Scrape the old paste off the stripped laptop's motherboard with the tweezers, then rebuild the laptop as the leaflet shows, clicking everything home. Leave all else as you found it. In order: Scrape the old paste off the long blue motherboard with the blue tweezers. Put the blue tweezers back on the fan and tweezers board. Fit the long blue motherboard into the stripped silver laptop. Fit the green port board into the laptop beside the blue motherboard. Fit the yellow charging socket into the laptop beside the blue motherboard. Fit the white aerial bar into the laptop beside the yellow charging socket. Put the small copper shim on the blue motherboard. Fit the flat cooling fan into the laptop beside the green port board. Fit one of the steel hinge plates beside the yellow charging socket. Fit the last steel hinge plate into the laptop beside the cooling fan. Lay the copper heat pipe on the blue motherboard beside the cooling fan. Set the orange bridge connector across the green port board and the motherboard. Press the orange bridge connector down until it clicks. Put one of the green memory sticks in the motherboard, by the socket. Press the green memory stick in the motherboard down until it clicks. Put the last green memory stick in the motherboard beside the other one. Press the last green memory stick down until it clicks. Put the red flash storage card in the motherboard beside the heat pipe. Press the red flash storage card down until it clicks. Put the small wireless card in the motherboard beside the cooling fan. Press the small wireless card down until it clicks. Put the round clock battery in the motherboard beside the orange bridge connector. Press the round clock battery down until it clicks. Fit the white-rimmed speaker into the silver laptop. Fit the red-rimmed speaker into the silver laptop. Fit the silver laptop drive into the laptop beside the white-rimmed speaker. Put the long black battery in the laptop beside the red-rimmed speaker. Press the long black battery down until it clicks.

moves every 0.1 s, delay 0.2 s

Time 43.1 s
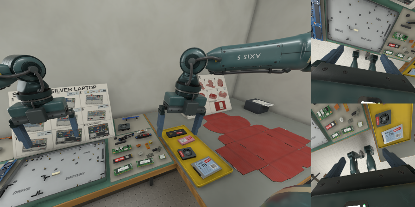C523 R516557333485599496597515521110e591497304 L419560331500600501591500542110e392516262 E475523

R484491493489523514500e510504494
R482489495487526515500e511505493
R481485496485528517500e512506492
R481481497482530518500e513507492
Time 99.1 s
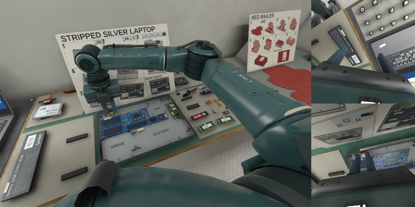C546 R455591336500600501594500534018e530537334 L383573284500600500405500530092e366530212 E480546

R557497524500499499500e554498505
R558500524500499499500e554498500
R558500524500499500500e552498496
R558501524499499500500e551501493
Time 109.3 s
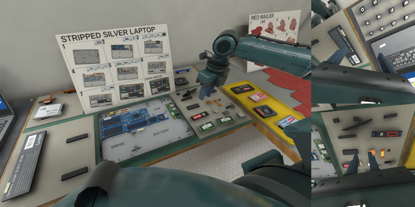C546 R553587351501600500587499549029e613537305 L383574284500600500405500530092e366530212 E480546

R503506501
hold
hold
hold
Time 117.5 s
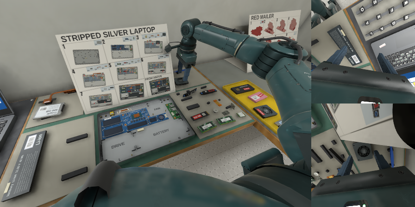C546 R534588391501600500475500597063e579537331 L383574284500600500405500530092e366530212 E480546

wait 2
R500508500
R500516500
R500517500e500504500
R500513500e499502501
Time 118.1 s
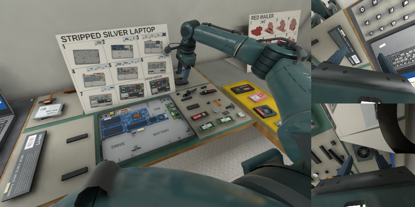C546 R534590391501600500475500597063e579537331 L383574284500600500405500530092e366530212 E480546

R500506500
R500503500
hold
R500500500500500500481
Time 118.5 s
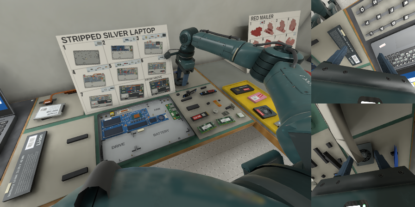C546 R534595391501600500475500597063e579539331 L383574284500600500405500530092e366530212 E480546

hold
hold
hold
R500498500
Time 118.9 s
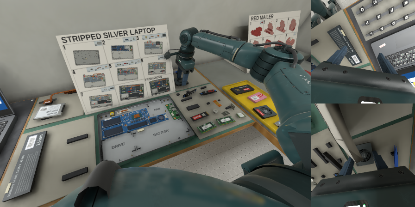C546 R534596391501600500475500597055e579539331 L383574284500600500405500530092e366530212 E480546

R500490500
R501481497500499500500
R506479482
R511482465500498500500
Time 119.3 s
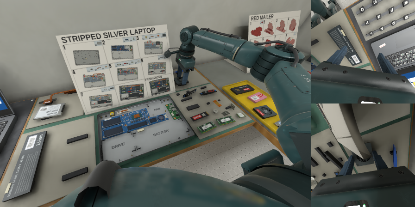C546 R534593391501600500475500597055e579539331 L383574284500600500405500530092e366530212 E480546

R510489451500498500500
R501496445499497500500e533498482
R481501448498497500500e514499492
R463501455499497500500e495499502
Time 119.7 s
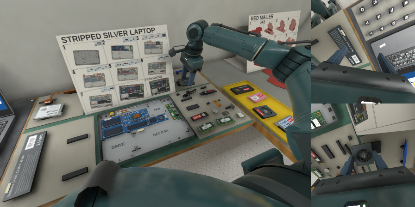C546 R537586375501600501473499596055e591537325 L383574284500600500405500530092e366530212 E480546

R452500460499497500500e481500512
R451500462499498500500e474500515
R452501465499498500500e472499515
R456502468500498500500
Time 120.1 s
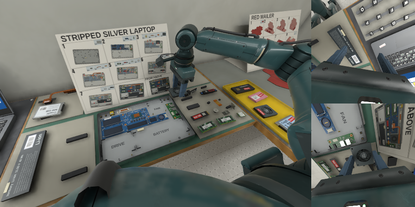C546 R519585354501600501468500595055e588536327 L383573284500600500405500530092e366530212 E480546

R464505474500498501500
R474510481
R486512490
R495511496500499500500
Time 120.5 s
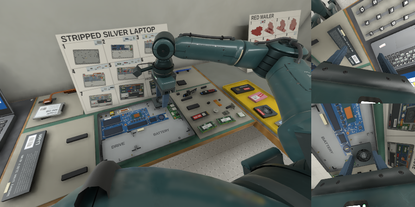C546 R504587344501600501466499594055e579536331 L383574284500600500405500530092e366530212 E480546

R499507499
hold
R500500501
hold
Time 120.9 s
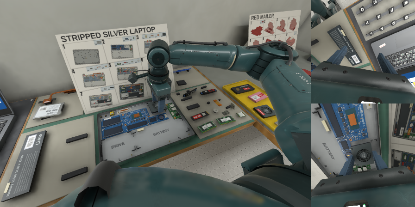C546 R502591342501600501465500594055e576538332 L383574284500600500405500530092e366530212 E480546

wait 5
R500501500
R500503500
R500506500
R500508500
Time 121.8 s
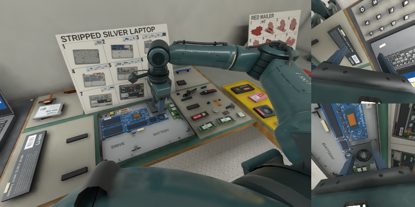C546 R502591342501600501465499594055e576538332 L383574284500600500405500530092e366530212 E480546

R500508500
R500507500
R500505500
hold
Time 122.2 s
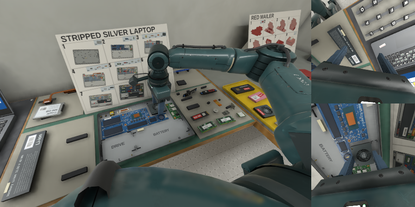C546 R502595342501600501465500594055e576540332 L383574284500600500405500530092e366530212 E480546

hold
R500501500
R500500500500500500510
R500500500500500500504
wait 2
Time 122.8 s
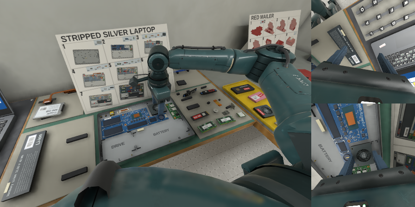C546 R502595342501600500465500594058e576540332 L383574284500600500405500530092e366530212 E480546

R500498500
R501490500500501500500
R505481499500503500460
R522480498500514500460
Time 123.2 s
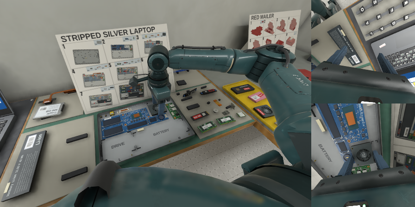C546 R502595342501600500465500594059e576540332 L383574284500600500405500530092e366530212 E480546

R542486498500526500465e539491484
R556493497500533500500
R560498496500536500500
R561500496499537499500
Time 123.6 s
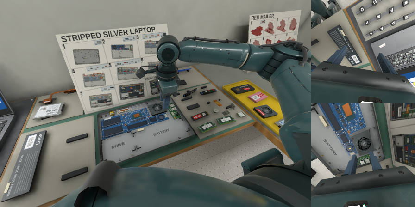C546 R511588342501600501485500599032e585537328 L383574284500600500405500530092e366530212 E480546

R561500496499537499500
R562500496500537500500
R562500496500537500500
R559500497500536500500
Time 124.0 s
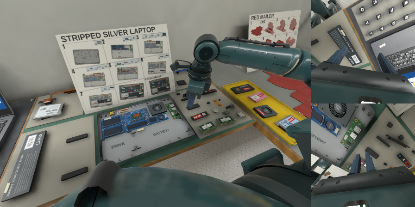C546 R537587340501600500538500592015e607536312 L383574284500600500405500530092e366530212 E480546

R555501497500534499500
R547502497500529499500
R537503498500522500500
R522506499500513500500
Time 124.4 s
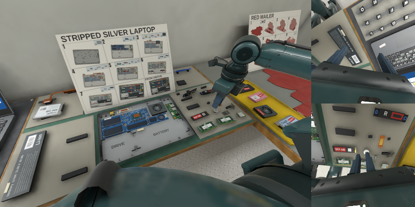C546 R563587338501600500580499560015e621536291 L383574284500600500405500530092e366530212 E480546

R509509500500506500500
R502507500
hold
hold
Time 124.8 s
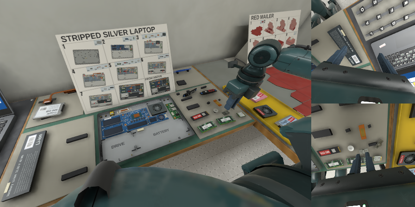C546 R573590337500600500592500540015e625535282 L383574284500600500405500530092e366530212 E480546

hold
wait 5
R500508500
R501516500499499499500
R501517500
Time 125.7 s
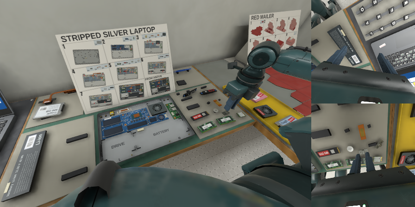C546 R573590337501600500592499540015e625535282 L383574284500600500405500530092e366530212 E480546

R500513500
R500507500
hold
hold
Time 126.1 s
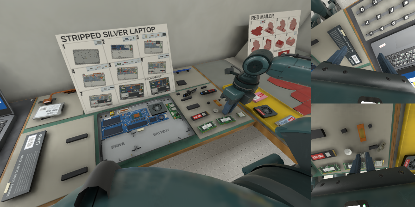C546 R574596337501600499591499541015e625535283 L383574284500600500405500530092e366530212 E480546

R500500500500500500485
hold
hold
hold
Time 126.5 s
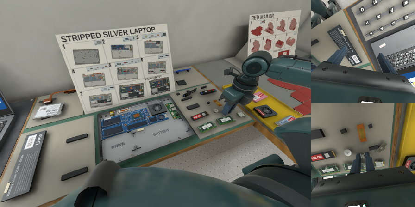C546 R574597337501600500591499541010e625535283 L383574284500600500405500530092e366530212 E480546

hold
hold
R500490500
R498480499
R488475499
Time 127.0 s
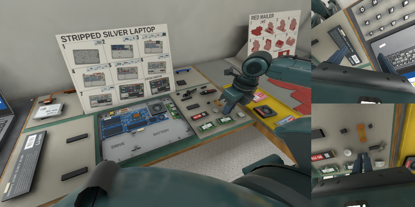C546 R574597337501600499591499541007e624535283 L383574284500600500405500530092e366530212 E480546

R474476499
R458485498500501500500
R446495498
R441500497500501500500e473500548 Le501500500
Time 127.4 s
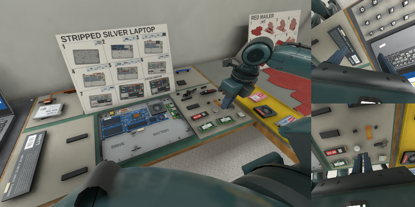C546 R566587337501600500591499541007e623536287 L383574284500600500405500530092e366530212 E480546

R440501497
R441499497
R440500497500501501500
R440500498
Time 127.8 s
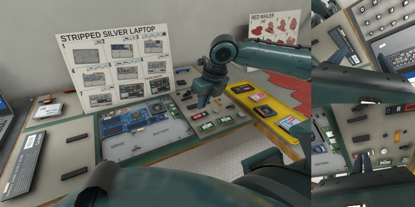C546 R541586336502600500592498540007e612535306 L383573284500600500405500530092e366530212 E480546

R440500498500501501500e449499538
R441500497e446498532
R441500497500501500500e445497526
R440500498
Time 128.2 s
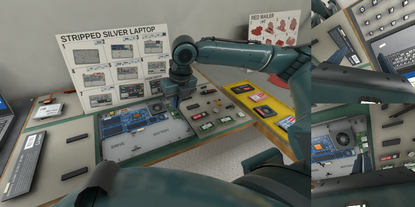C546 R515586335501600500592499538007e592536325 L383574284500600500405500530092e366530212 E480546

R440500498500501501500
R440500497
R440500497501501501500
R440500497
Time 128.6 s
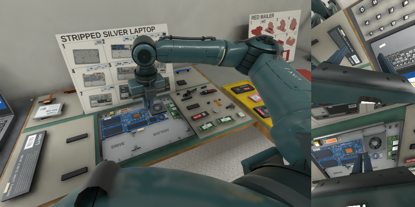C546 R489586334501600500593499537007e567535335 L383573284500600500405500530092e366530212 E480546

R441500498500501501500e442497497
R444500498500501501500e446496492 Le500500500
R448501498e449497489
R458506499
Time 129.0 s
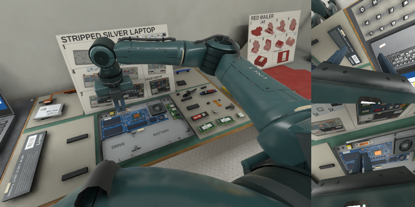C546 R464587333501600500594499535007e541536336 L383574284500600500405500530092e366531212 E480546

R469509500
R484512501
R494512501
hold
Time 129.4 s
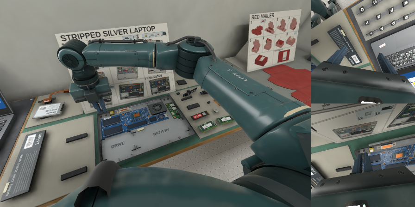C546 R447588332501600500594499535007e523535331 L383573284500600500405500530092e366530212 E480546

hold
R501500500
R500500500500501500500
hold
R500500500
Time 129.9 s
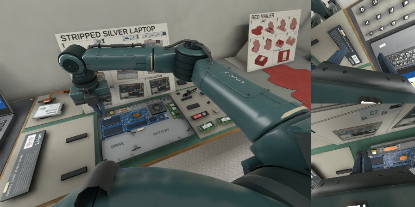C546 R447591332500600500594500535007e522537331 L383573284500600500405500530092e366530212 E480546

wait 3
R500501500
R500503500
R500505500
R500505500
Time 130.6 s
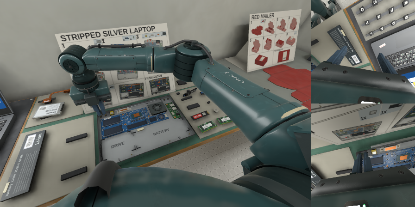C546 R447591332500600500594500535007e522537331 L383573284500600500405500530092e366530212 E480546

R500505500
R500505500
hold
hold
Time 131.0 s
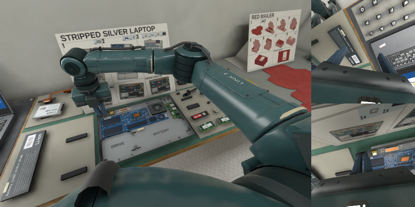C546 R447593332500600500594499535007e522538331 L383573284500600500405500530092e366530212 E480546

hold
R500501500
R500500500500499500510
R500500500500499500504
R500499500
R500493500
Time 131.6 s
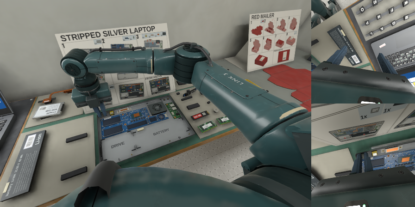C546 R447594332500600500594500535012e522538331 L383573284500600500405500530092e366530212 E480546

R500487500
R500482500
R500480500
R500484500
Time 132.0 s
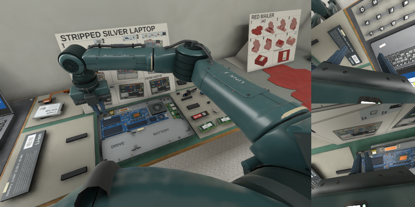C546 R447590332500600500594500535011e522537331 L383573284500600500405500530092e366530212 E480546

R500490500
hold
R500499500
hold
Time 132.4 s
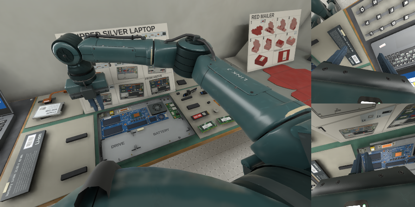C546 R447584333500600500594500535011e522534331 L383573284500600500405500530092e366530212 E480546

hold
R500500500 B500501496
B499504483
B499509465
B498513448
B498515438
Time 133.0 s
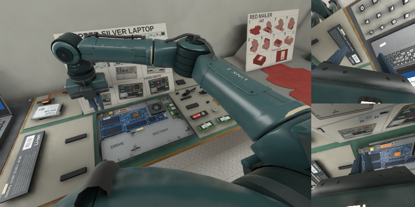C546 R447584332500600500594500535011e522534331 L383573284500600500405500530092e366530212 E480546

B498515436
B499514440
B499512449
B499509464
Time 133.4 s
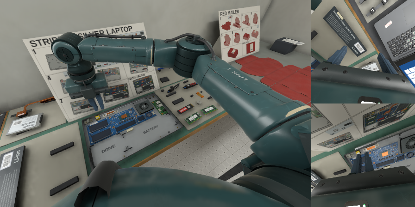C546 R447584333500600500594500535011e522534331 L383573284500600500405500530092e366530212 E480546

B499504483
hold
hold
hold
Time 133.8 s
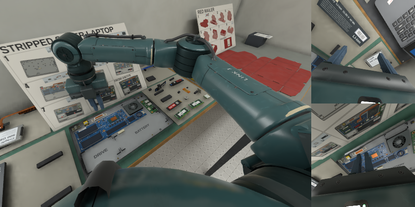C546 R447584333500600500594500535011e522534331 L383573284500600500405500530092e366530212 E480546

hold
R510500504501497501504
R522500508502494503500
R537501514503490504500
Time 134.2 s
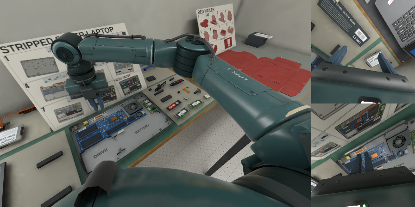C546 R447584333500600500594500535011e522534331 L383573284500600500405500530092e366530212 E480546

R547501518503486505500
R554501521504484506500e567504510
R557501521504483507500e570504503
R557501521505483507500e570503496
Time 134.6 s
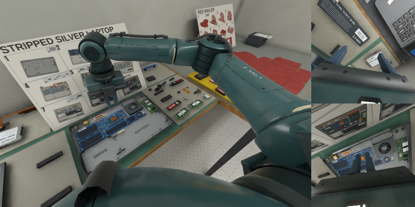C546 R461584338494600504587503549015e539535335 L383573284500600500405500530092e366530212 E480546

R557501521505484506500
R557500522504484506500
R557501522504483506500
R557501521505483506500
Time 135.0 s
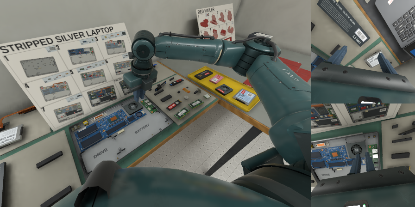C546 R486584347483598509572507569015e570537334 L383573284500600500405500530092e366530212 E480546

R557500521505483506500
R557500521505483507500e548501466
R557501521505483507500e541499466
R557501521505483506500e534498468
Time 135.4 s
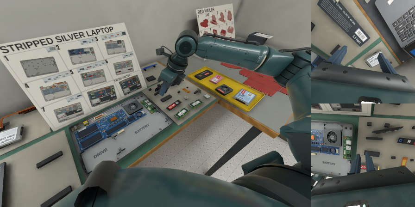C546 R510585356471595509552507585015e595540322 L383573284500600500405500530092e366530212 E480546

R556500521505483506500
R554500520505484506500
R551501518505485506500
R543503515504487505500
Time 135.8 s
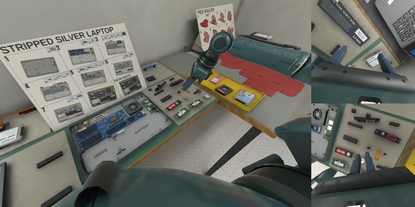C546 R535585364460591507529505596015e610539308 L383573284500600500405500530092e366530212 E480546

R534506512503490503500
R519509507502494501500
R507510503
R501508501
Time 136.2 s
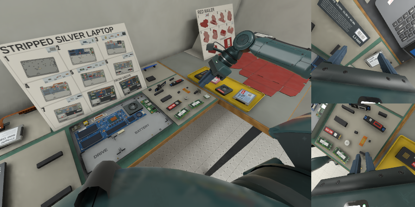C546 R553587371452588503510502599015e615540302 L383573284500600500405500530092e366530212 E480546

hold
hold
hold
hold
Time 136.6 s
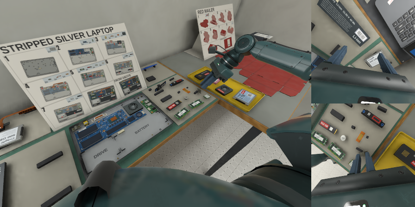C546 R555590371452588503508501600015e615540302 L383573284500600500405500530092e366530212 E480546

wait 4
R500502500501499501500
R499504500
R499510499
R498514499
R497514500
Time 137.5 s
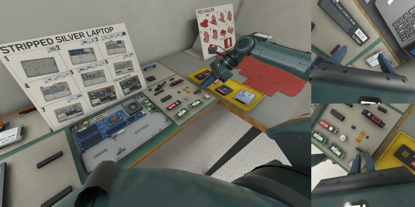C546 R555591372451587503507500600015e615540302 L383573284500600500405500530092e366530212 E480546

R497510501
R498505500
hold
R500500500
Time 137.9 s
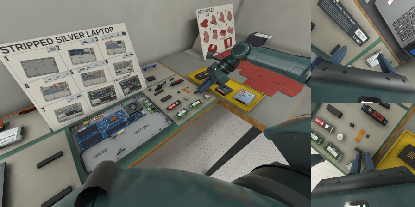C546 R554595371452587503507500600015e615541303 L383573284500600500405500530092e366530212 E480546

R500500500500500501485
hold
hold
hold
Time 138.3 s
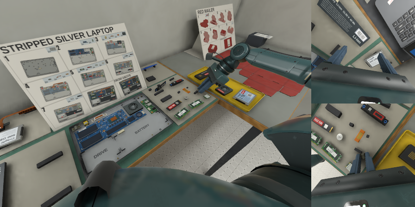C546 R554596371451587503507500600011e615542303 L383573284500600500405500530092e366530212 E480546

hold
hold
R501491500 L500502500500507500483
R500481500500500499500 L499504500500516500500
R492474498499503498500 L498506501500527500500
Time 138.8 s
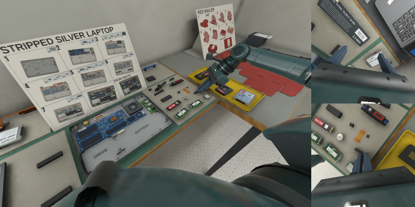C546 R554596371451587503507500600007e615542303 L383573284500600500405500531092e366530212 E480546

R479474496498507496500 L497507501500536500500
R461484494496512493500e489495516 L497509502500541500500
R447496493495516490500 L496509502500543499500
R442501492494518489500 L496510502500544499500
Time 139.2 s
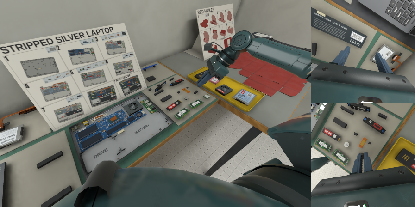C546 R548585370455589505515502599007e614540304 L382576284500600500427500568075e366531212 E480546

R442502490494519490500 L496510502500543500500
R442501490494520490500 L496509503500543500500
R441501490494520489500 L495509504500544500500
R441501490494519489500e441492534 L494509506500544500500e500499502
